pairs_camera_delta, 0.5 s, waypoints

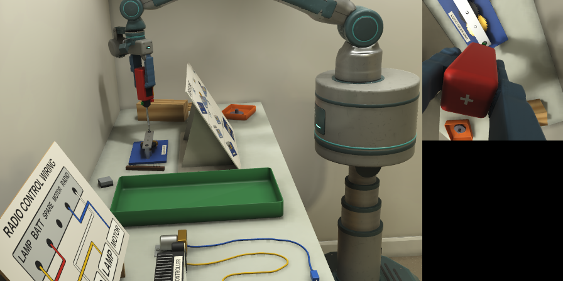R -237 -191 1865, 6 94 32, -72 -18 67, 41. Base. Camera 657, -5 -94 -34

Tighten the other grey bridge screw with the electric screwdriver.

position x=+1 y=+11 z=+3 rotation rx=+0.0 ry=+0.0 rz=-0.1 grip=-10 | base forward=+0 left=+0 turn_left=+0.0
